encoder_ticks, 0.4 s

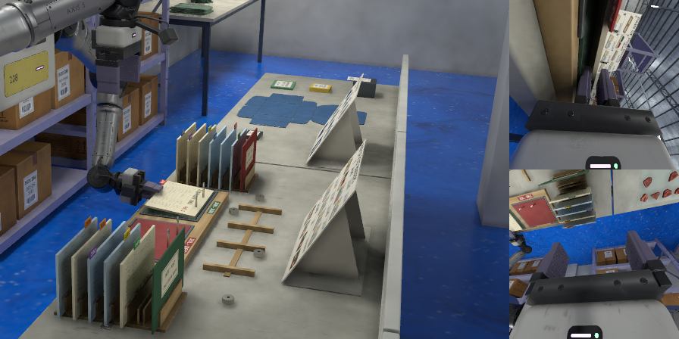R joints 106 60 -82 119 108 -105 62, 420 -280 540, 0 0 -100, 0 -100 0, 94. L joints 7 63 -91 95 -83 -80 58, 270 407 49, 99 1 -10, 10 0 99, 13. Torso joints 498. Base. Camera 922 -1574 862, -17 93 -33, 98 20 6
3254,2726,1116,3397,3278,854,2754,94,2130,2760,1017,3124,1107,1141,2702,13,498,0,0,2048

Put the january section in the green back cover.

3254,2725,1116,3397,3277,854,2754,94,2104,2811,1019,3218,1131,1122,2656,25,498,0,0,2048
